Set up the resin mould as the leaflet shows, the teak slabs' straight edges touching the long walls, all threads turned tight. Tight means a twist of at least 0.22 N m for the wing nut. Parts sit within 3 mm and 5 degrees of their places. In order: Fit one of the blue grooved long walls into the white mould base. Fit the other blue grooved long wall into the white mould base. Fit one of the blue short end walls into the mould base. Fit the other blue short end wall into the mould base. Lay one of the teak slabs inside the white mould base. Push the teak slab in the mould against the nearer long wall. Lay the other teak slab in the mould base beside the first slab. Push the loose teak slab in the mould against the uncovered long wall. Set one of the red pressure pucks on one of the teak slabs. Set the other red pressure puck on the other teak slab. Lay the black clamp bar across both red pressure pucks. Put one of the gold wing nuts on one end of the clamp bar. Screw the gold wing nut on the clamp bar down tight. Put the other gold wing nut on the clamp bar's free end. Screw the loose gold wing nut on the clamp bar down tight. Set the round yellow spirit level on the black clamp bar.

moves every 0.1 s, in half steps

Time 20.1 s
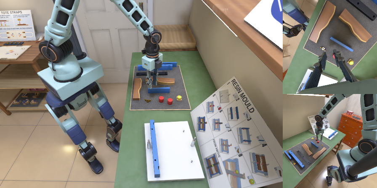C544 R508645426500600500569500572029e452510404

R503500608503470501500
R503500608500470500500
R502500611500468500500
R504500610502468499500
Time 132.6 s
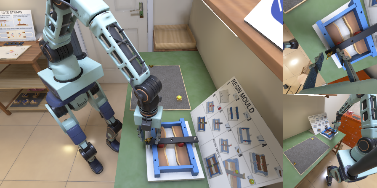C544 R501650339500600499599500487052e448519376

R498500501499390503500
R498502501500390500500
R497502499500390500500
R497500499501388502500
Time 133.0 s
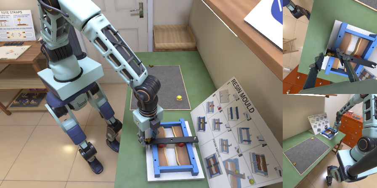C544 R501650339501600499577500564052e443520370

R500500500501390502460e472510463
R500500500500392500460
R499500498500398500460
R498500501500436500464
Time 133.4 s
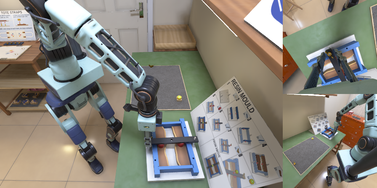C544 R501650339501600500506500600032e438522362

R500500500500478500500
hold
hold
hold
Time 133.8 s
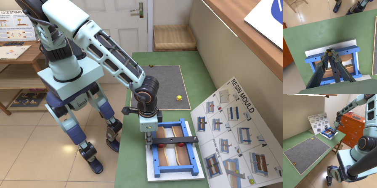C544 R501650339501600500495500600014e437522362

R499500503500500500494
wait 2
R500500504500548500500
R502500503500594500500
R502500503502612499500
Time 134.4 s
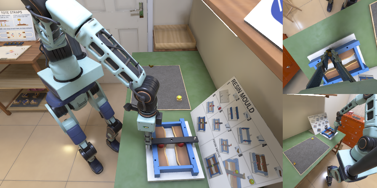C544 R501650339501600499529500596014e440521365

R502500503502610499500
R503500505502612499500
R503500505502612499500e520496528
R505500504502612499500
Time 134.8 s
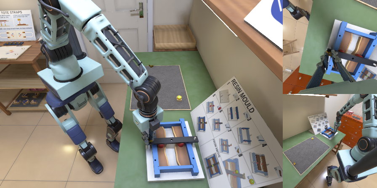C544 R501650339500600499590500544014e445520371

R505500504501614497500
R505500504501612497500
R505500504501612497500
R506500503501614497500
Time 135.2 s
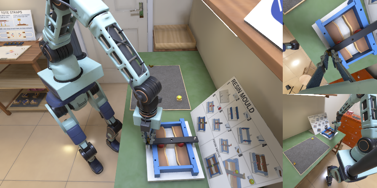C544 R500650339500600500593500464014e450519378

R506500503499614498500
R506500503499614498500
R506500503501608497500e520504523
R506500503501592497500
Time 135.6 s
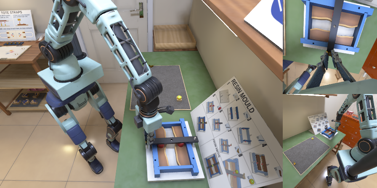C544 R500650339499600500536500407014e455520384

R508500502499564498538
R508500502499514498500
R503500501500464500500
R498498497500424500500
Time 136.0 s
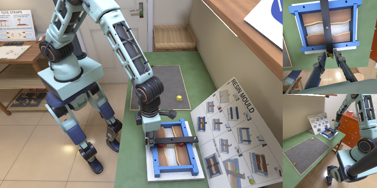C544 R501650339499600500524500403040e456520385

R499498498500400500500
R501500502500392500500
R501500502500390500500
R500500500500390500500e473498467
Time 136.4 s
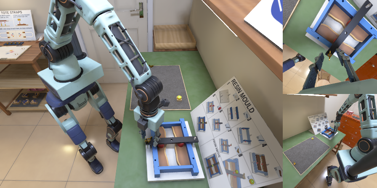C544 R501650339500600500586500449052e451519379

R498500501500392500500
R498500501498392501500
R500500500498388501500
R500500500501388502500
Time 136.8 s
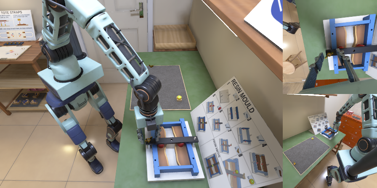C544 R501650340500600499596500529052e446519373

R497502499501392502500
R498502501500392500500e472508463
R498500501500392500460
R499500498499390503460
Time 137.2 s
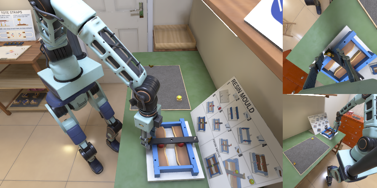C544 R501650340501600500553500585052e440521366

R499502498499398503460
R500500500500436500464
hold
hold
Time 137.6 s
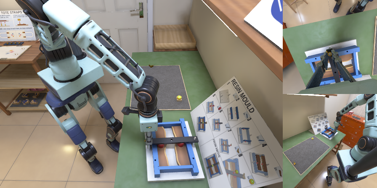C544 R501650339501600500496500600015e437522362

R499500503500500500500
hold
R499500503500502500494
hold
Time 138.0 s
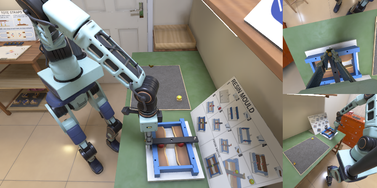C544 R501650339501600500495500600014e437522362

hold
R502500503502546499500
R502500503502594499500
R502500503502610499500
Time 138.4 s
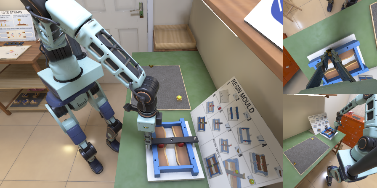C544 R501650339501600500528500596014e440521364

R502500503502614499500
R503500505502612499500e523494529
R503500505502612499500
R505500504502612499500
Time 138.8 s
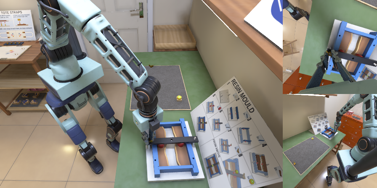C544 R500650339500600500590500543014e445520371

R505500504502610499500
R505500504501614497500
R505500504499612498500
R506500503499614498500
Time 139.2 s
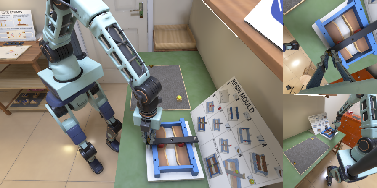C544 R500650339499600500593500463014e450519378

R506500503501612497500e521502525
R506500503501612497500
R506500503501610497500
R506500503499592498500
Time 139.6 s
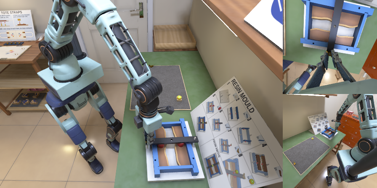C544 R500650339499600500536500407014e455520383

R505498502499566498538
R507498501499514498500
R504500500500462500500
R500500500500422500500
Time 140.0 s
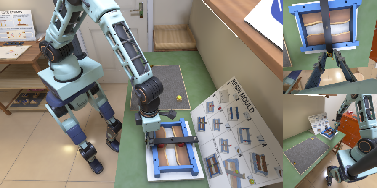C544 R501650339499600500524500403038e456520385

R500500500500400500500
R500500500498392501500
R500500500498390501500e473496467
R499500503500390500500
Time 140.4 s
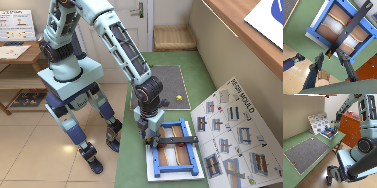C544 R501650339500600499586500449052e451519379

R500500500500392500500
R500500500501392502500
R498500501501392502500
R497500499500390500500
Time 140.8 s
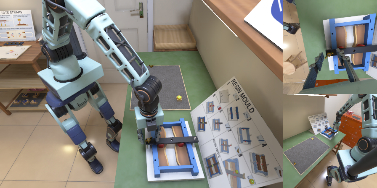C544 R501650339500600500596500528052e446520372

R498500501500390500500
R498502501498390501500
R500502500498390501460
R500500500501390502460
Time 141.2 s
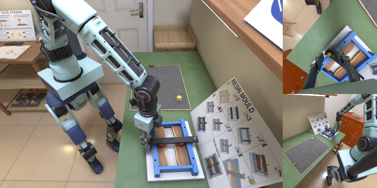C544 R501650340501600499543500590050e441521366

R499500498501398502460e473514464
R499500498500436500469
hold
R499500503500498500500
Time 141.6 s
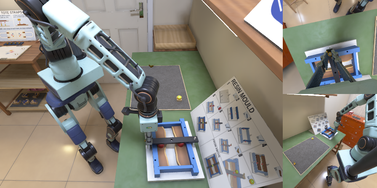C544 R501650339501600500495500600014e437523361

hold
R499500503500500500494
hold
hold
R502500503500548500500
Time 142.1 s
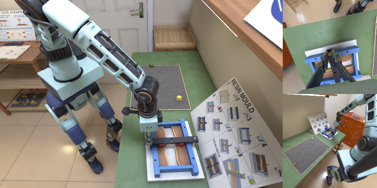C544 R501650339501600500499500600014e437522361

R502500503502594499500
R502500503502612499500
R502500503502612499500
R503500505500614500500
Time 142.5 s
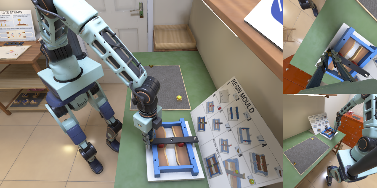C544 R501650339500600500572500570014e442520368

R503500505500612500500
R505500504501614497500e520494528
R505500504501614497500
R505500504501612497500
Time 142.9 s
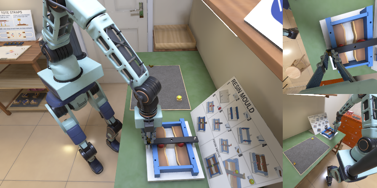C544 R500650339500600499600500493014e447519374

R505498504501614497500
R506498503501612497500
R506498503501612497500
R506498503499612498500
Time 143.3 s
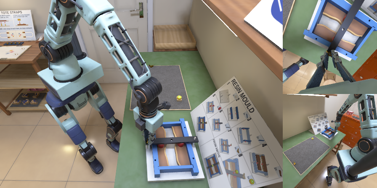C544 R500651339499600500563500422014e453520380

R506498503499610498500
R506498503499592498500
R505498502499564498538
R507498501499514498500
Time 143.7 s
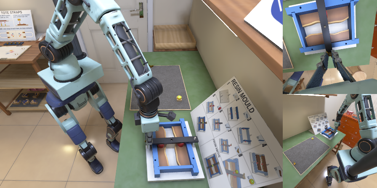C544 R501650339499600500511500401018e457520386

R505498502499464498500e488496486
R502500499500422500500
R500500500500400500500
R500500500500394500500
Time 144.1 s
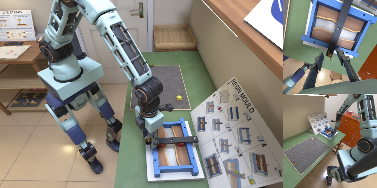C544 R501651339500600500566500425052e454520382

R498500501500390500500
R500500500498390501500
R500500500498390501500
R498500501501390502500
